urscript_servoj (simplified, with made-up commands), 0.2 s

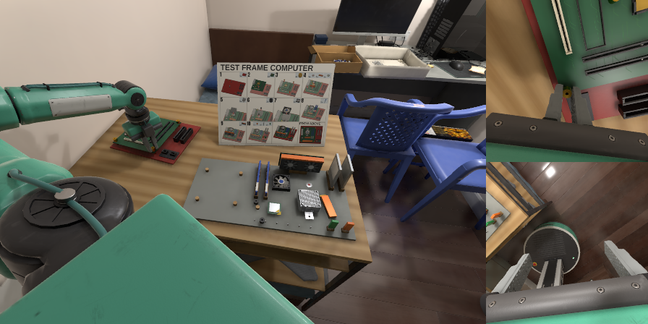R joints 113 56 -91 124 -70 97 -111, 441 -235 284, 0 0 -100, 0 -100 0, 110. L joints 73 106 -92 104 90 -71 84, 335 675 45, 0 0 -100, 100 -7 0, 13. Torso joints 607. Base. Head 40 47. Camera 114 52 578, 52 44 -73, 64 -77 0
right: servoj([1.9681, 0.9817, -1.5965, 2.1664, -1.2151, 1.6967, -1.9368])
right: rq_move(0)
left: servoj([1.2695, 1.8479, -1.5973, 1.8093, 1.5786, -1.2416, 1.4618])
left: rq_move(224)
set_torso([0.607])
set_base([0.000, 0.000, 0.0000])
set_head([0.6970, 0.8218])

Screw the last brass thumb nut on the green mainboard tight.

left: servoj([1.2565, 1.8477, -1.5855, 1.8086, 1.5827, -1.2416, 1.1653])
left: rq_move(232)
